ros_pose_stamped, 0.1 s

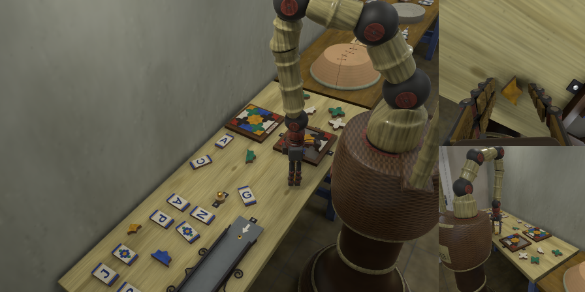R 340 -17 873, -1 0 -100, 21 -98 0, 59. Base. Camera 252 1014 1963, 26 -70 -67, -96 -28 -8
pose: {position: {x: 0.3405, y: -0.0168, z: 0.8730}, orientation: {x: -0.994, y: -0.107, z: 0.007, w: 0.000}}
gripper: {position: 0.0589}
base: {forward: 0.0000, left: 0.0000, turn_left: 0.000}

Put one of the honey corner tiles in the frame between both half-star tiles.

pose: {position: {x: 0.3399, y: -0.0165, z: 0.8725}, orientation: {x: -0.994, y: -0.107, z: 0.005, w: 0.002}}
gripper: {position: 0.0359}
